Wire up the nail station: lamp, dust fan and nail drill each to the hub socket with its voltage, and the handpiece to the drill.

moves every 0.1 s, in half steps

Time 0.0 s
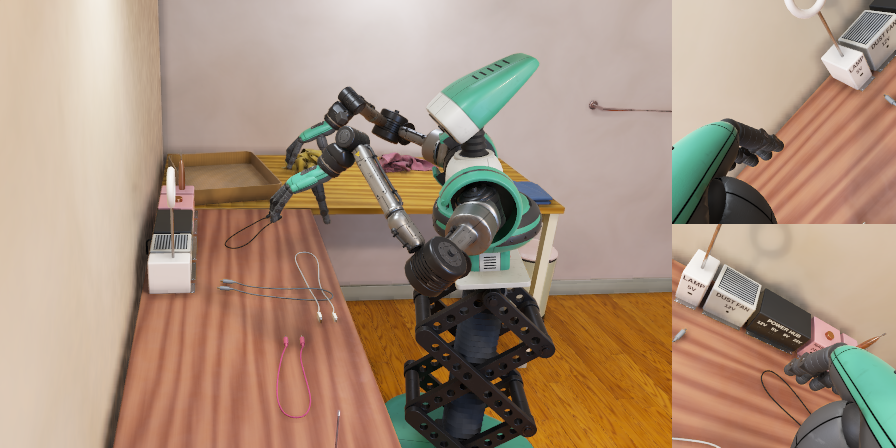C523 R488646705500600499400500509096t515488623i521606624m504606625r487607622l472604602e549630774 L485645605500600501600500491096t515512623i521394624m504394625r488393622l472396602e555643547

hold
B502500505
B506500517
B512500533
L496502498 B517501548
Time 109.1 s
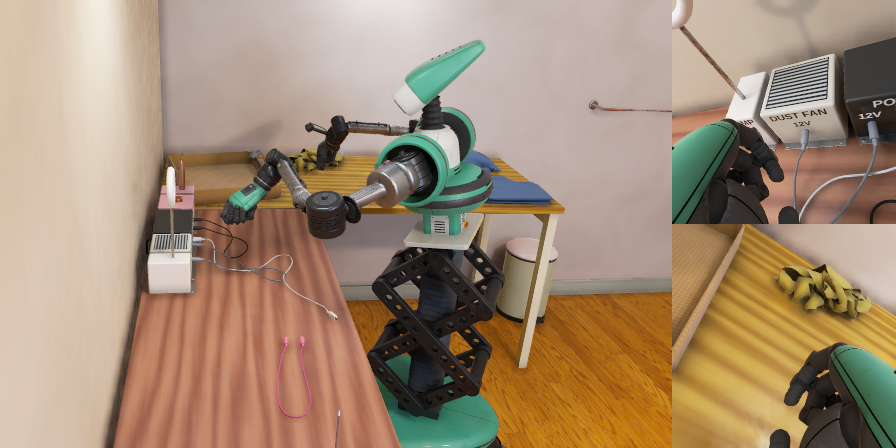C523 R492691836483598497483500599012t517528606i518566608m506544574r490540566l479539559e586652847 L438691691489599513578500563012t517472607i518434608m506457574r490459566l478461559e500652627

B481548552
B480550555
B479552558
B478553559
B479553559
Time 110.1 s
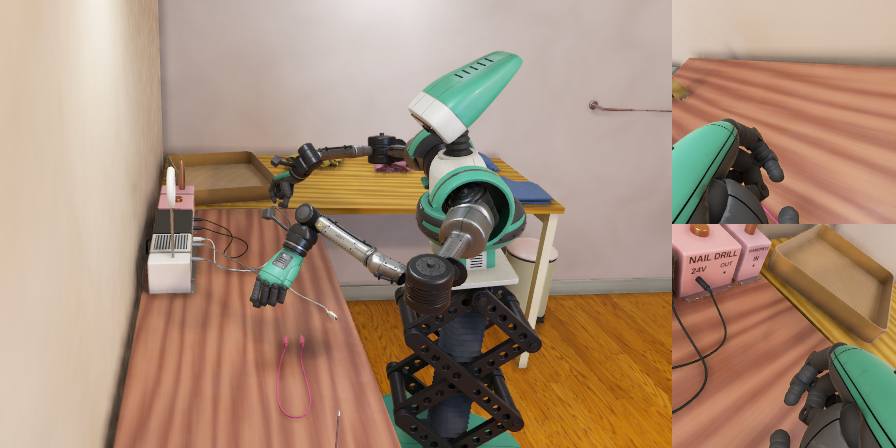C523 R463691734485598491446500584012t517528606i518566608m506544574r490540566l479539559e545652781 L470691579485598508547500588012t517472607i518434608m506457574r490459566l478461559e552652545

B486535539
B489529532
B492523525
B494517518
B497510510
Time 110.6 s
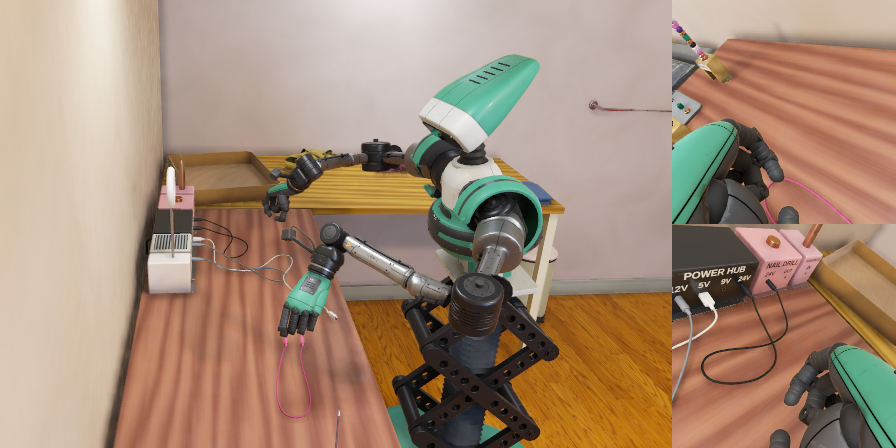C523 R462691709486598490439500579012t517528606i518566608m506544574r490540566l479539559e539652760 L484691555484598507539500592012t517472607i518434608m506457574r490459566l478461559e572652527

hold
L498498504
hold
hold
hold
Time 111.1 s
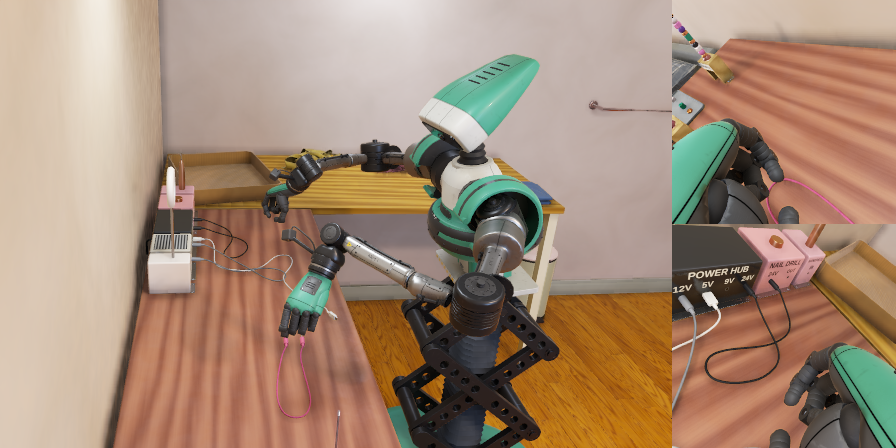C523 R462691708486598489438500579012t517528606i518566608m506544574r490540566l479539559e539652759 L484691554484599507538500592012t517472607i518434608m506457574r490459566l478461559e572652526

R509500485500492500500t500499500
R516504472500482500500
R527510453500472500500
R538512435500466500500
R545514418500462500500
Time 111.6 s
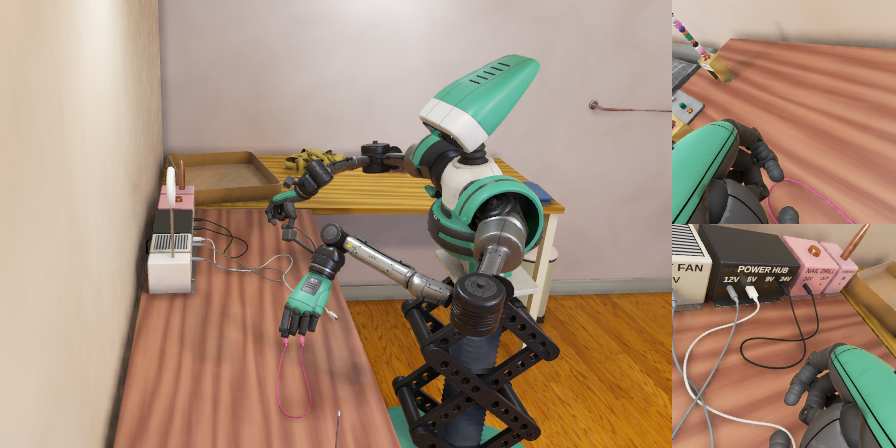C523 R469693696489598487423500564013t517527606i518566608m506544574r490540566l479539559e539653759 L484691554484599507538500592012t517472607i518434608m506457574r490459566l478461559e573652526

R547514412501460502500
R549516410501460502500
R550518412500462500500e484514482
R550518412497462500500e481514476
R549518410498462501500e479518473
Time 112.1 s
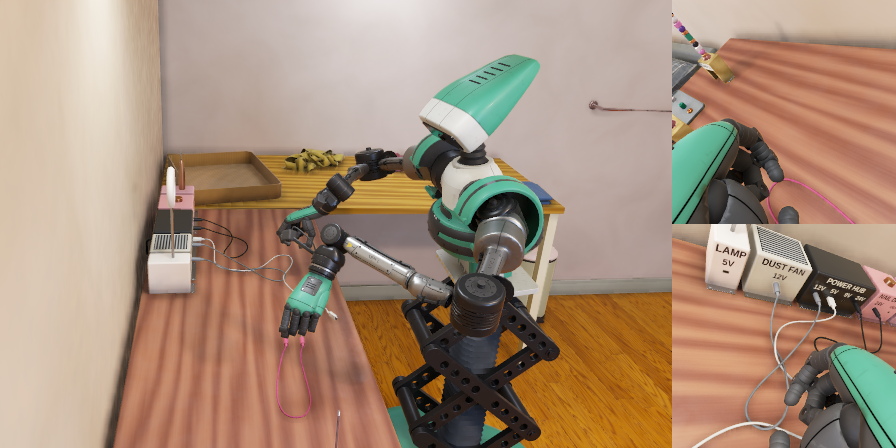C523 R482697673493598484406499533013t517527606i518566608m506544574r490540566l479539559e536657755 L484691554484599507538500592012t517472607i518434608m506457574r490459566l478461559e572652526

R549518410500462500500
R550520412500462500500
R549522413500460500500
R549522413498460501500
R549524413498462501500e478522456
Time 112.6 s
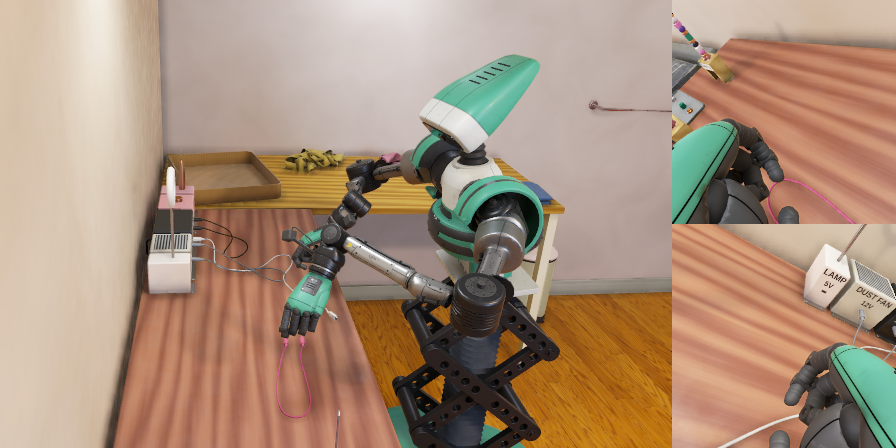C523 R495703649498598483400498498013t517527606i518566608m506544574r490540566l479539559e530664745 L484691554484599507538500592012t517472607i518434608m506457574r490459566l478461559e572652526

R547526414497462500500e478520456
R544530420497462500500e483518460
R537532430500462500500
R529530446498464501500
R522530463498468501500
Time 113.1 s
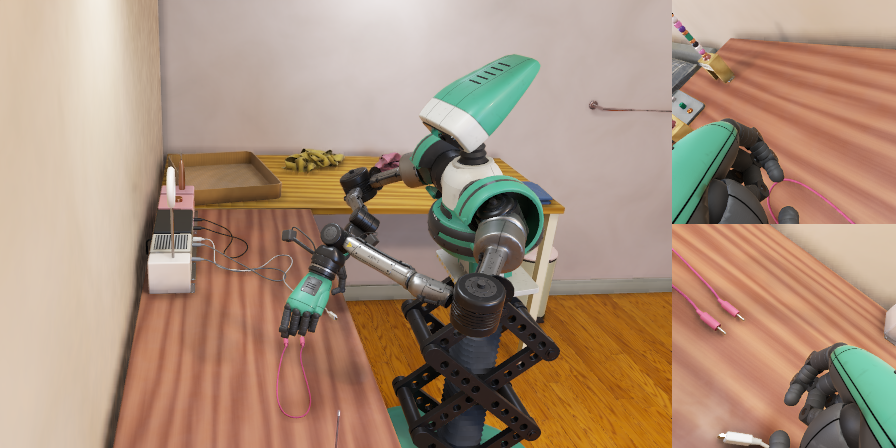C523 R505711631504598483406497465013t517527606i518566608m506544574r490540566l479539559e526669735 L484691554484599507538500592012t517472607i518434608m506457574r490459566l478461559e573652526

R512526480498478501500
R505518493500486500500
R502508499499494498500
hold
hold
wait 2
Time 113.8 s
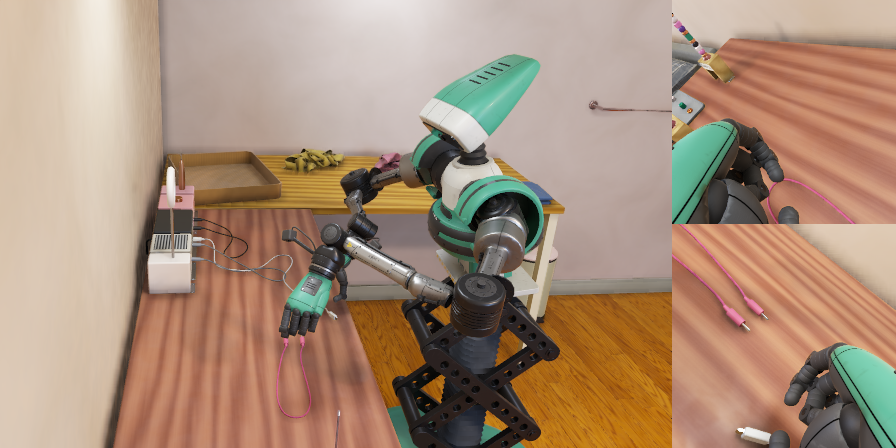C523 R506714629505598482410497457013t517527606i518566608m506544574r490540566l479539559e526670735 L484691554484599507538500592012t517472607i518434608m506457574r490459566l478461559e573652526

hold
R498500501
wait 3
R502504499503496495500t500505500i500495500
R500510497507494489500
R501516494509490483500
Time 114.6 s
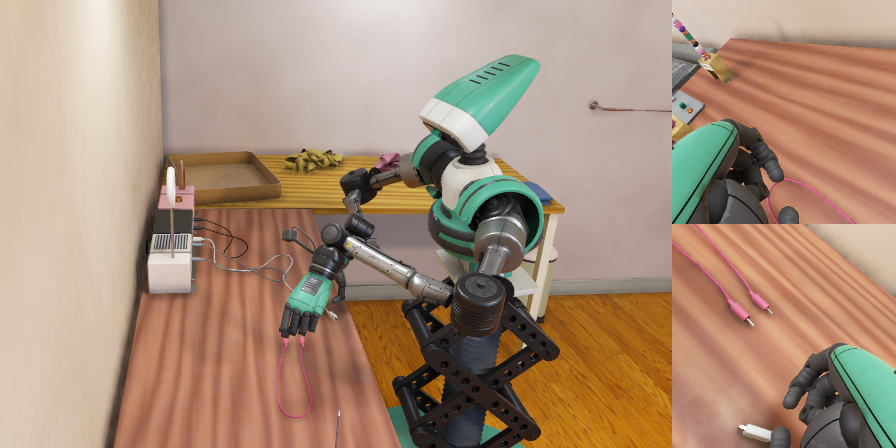C523 R506715629509598485411501455008t517531606i518563608m506544574r490540566l479539559e525669734 L485691554484599507538500592012t517472607i518434608m506457574r490459566l478461559e573652526

R501520494511488479500t500498500i500499500
R501522494513486477500t500500499i500497499m500500499r500500499l500500499
R498522497514486479500t500501500i500499500m499500500r499500500l500499500
R498518497512486480500t500501499i500498499m500500499r500500499
R499514498511488481500t500501500i500501500m500500501r500500501l500500501
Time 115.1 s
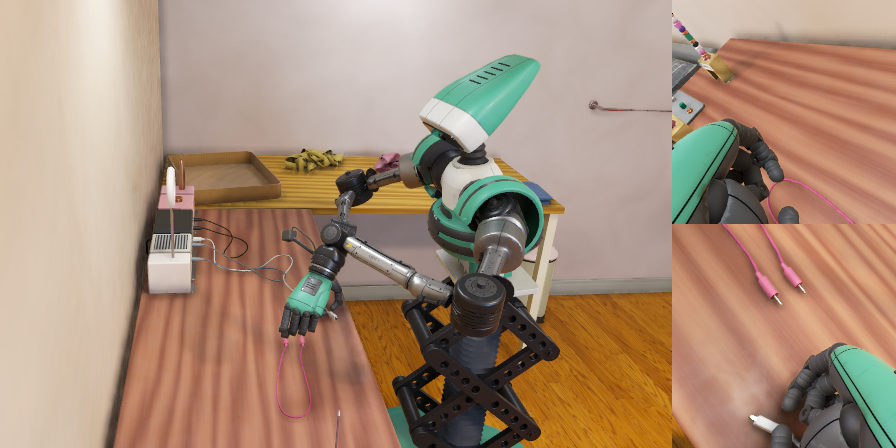C523 R506721629529596498419524446005t517532606i518561608m506543574r490540566l479539559e522668729 L484691554484599507538500592012t517472607i518434608m506457574r490459566l478461559e573652526

R499510498507492487500e489492483
R499506498505496493500t500501501
R500504500503498498500t500501500
Rt501500501
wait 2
R502504503
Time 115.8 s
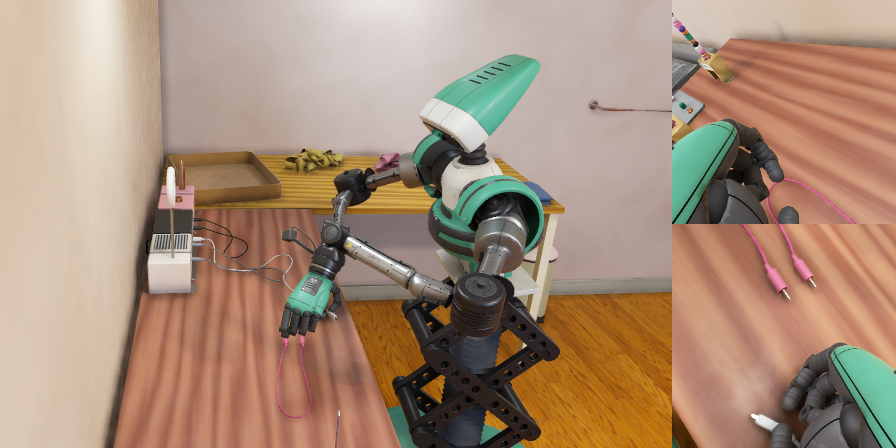C523 R506722629535593504423531444005t518533605i518561607m506543574r490540566l479539560e520667726 L484691554484599507538500592012t517472607i518434608m506457574r490459566l478461559e573652526

R508504507t500500502
R512504509
R512506509498500501500
R511510507493500508500
R507514505488500517500t499498502i500498500
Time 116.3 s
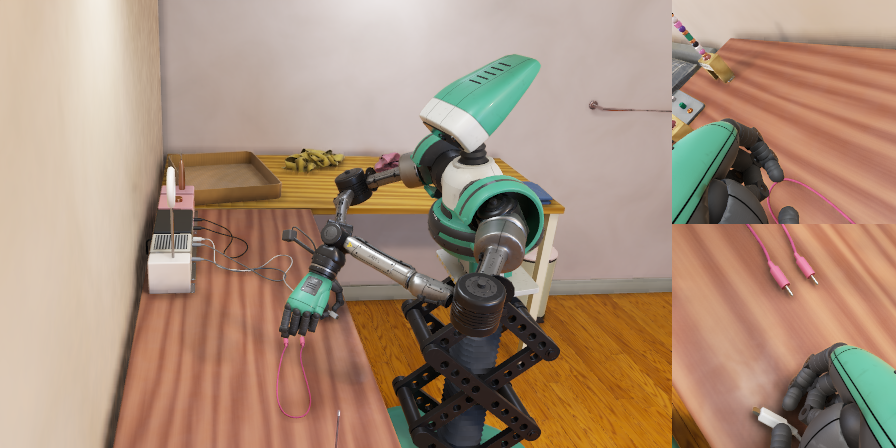C523 R508722630534594503423530443005t518533606i518561607m506543574r490540566l479539560e522668728 L485691554484599507538500592012t517472607i518434608m506457574r490459566l478461559e573652526

R504516505476502534500t500500501i500495500
R507514505467502546500t500500499
R508508504475500533500i500496501
R507506502490500513500t500502499i500500499
Rt500504499i500498498m500500498r500500498l500500498
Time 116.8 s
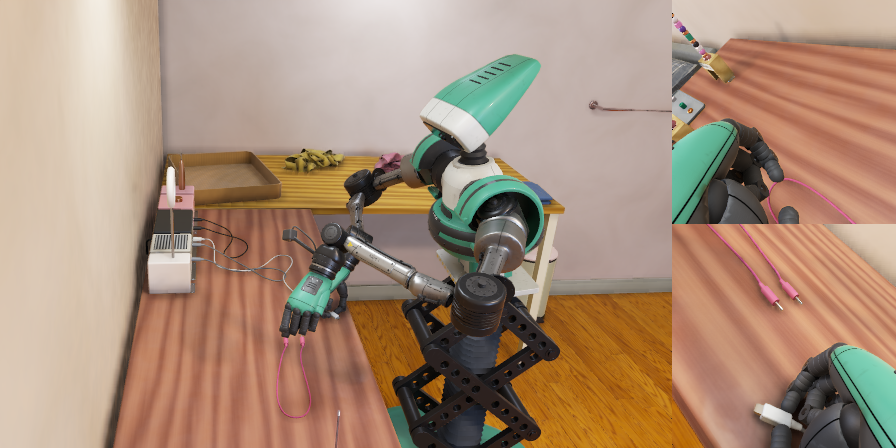C523 R508725630508598484419497441004t517532606i518558608m506543574r490540566l479539560e529672738 L485691554484599507538500592012t517472607i518434608m506457574r490459566l478461559e573652526

R502504499500500500500t501506498i501496497m500500497r500500497
R500504500i501494498m500500497l501500497
Ri501494498m500500497r500500497
Rm500500497r500500497l501501497
Rt500505499m500500497r500500497
